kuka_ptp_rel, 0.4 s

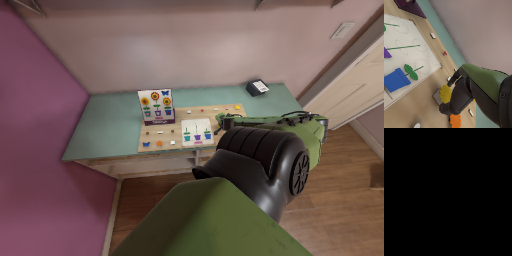R joints -40 60 102 -47 67, 285 -527 48, -12 -28 -95, 89 -46 2, 32, tips 15 15 124, 16 78 125, 6 45 63, -10 43 55. Torso joints 814. Base. Head -46 57. Camera 98 -51 756, 37 -39 -84, -72 -69 0

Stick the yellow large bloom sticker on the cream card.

PTP_REL {A1 0.22, A2 0.04, A3 0.32, A4 -0.57, A5 -0.50}
GRIP(16.6)
